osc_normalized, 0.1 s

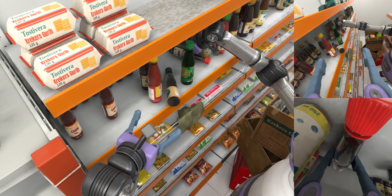R 686 -249 1328, 59 0 -81, -19 97 -14, 44. L 384 236 1507, 35 -88 -31, -94 -33 -11, 100. Camera 138 440 1952, 55 -41 -73, -66 -75 -7

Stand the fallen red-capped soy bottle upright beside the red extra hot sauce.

[-0.025, 0.003, 0.025, -0.040, -0.022, 0.028, 0.32, 0.000, 0.000, 0.000, 0.000, 0.000, 0.000, -1.00]
